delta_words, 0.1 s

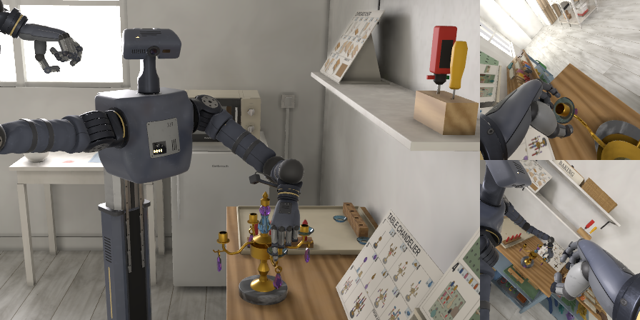R -425 140 1342, 32 94 10, 90 -34 27, 13, tips 18 27 107, 18 67 108, 6 43 74, -10 40 66, -22 39 60. L 111 627 1373, -2 100 3, 19 -3 98, 45, tips 15 -6 124, 15 -88 126, 7 -44 74, -10 -40 66, -21 -39 59. Base. Camera 829, 0 26 97, 100 -1 0

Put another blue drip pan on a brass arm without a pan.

R close 1t500500500i500500500m500500500r500500500l500500500 L up 10 close 1t500500500i500500500m500500500r500500500l501500500 B500500500
